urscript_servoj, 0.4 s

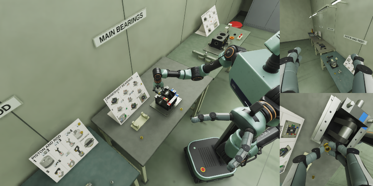R joints 24 24 76 23 -105 -167, 514 -402 188, -8 3 -100, -95 31 9, 7, tips 0 -12 145, 12 13 146, -12 12 146. L joints 77 16 118 1 -115 90, 558 349 877, 95 25 -17, 25 -97 -6, 126, tips 0 75 145, 12 -74 147, -12 -74 147. Torso joints 919. Base. Camera 755 507 1315, -5 -64 -77, -99 16 -7
servoj([0.4168, 0.4132, 1.3232, 0.4065, -1.8404, -2.9219]) # right
rq_move(240) # right
set_thumb([0.000, -0.012, 0.145]) # right
set_index([0.012, 0.013, 0.146]) # right
set_middle([-0.012, 0.012, 0.146]) # right
servoj([1.3400, 0.2709, 2.0663, 0.0145, -2.0078, 1.5792]) # left
rq_move(0) # left
set_thumb([0.000, 0.075, 0.145]) # left
set_index([0.012, -0.074, 0.147]) # left
set_middle([-0.012, -0.074, 0.147]) # left
set_torso([0.919])
set_base([0.000, 0.000, 0.0000])

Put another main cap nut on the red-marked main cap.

servoj([0.4160, 0.4094, 1.3197, 0.4018, -1.8353, -2.9225]) # right
rq_move(255) # right
set_thumb([0.000, -0.006, 0.142]) # right
set_index([0.012, 0.008, 0.145]) # right
set_middle([-0.012, 0.006, 0.144]) # right
servoj([1.3396, 0.2712, 2.0652, 0.0145, -2.0061, 1.5792]) # left
set_base([0.000, 0.000, 0.0003])
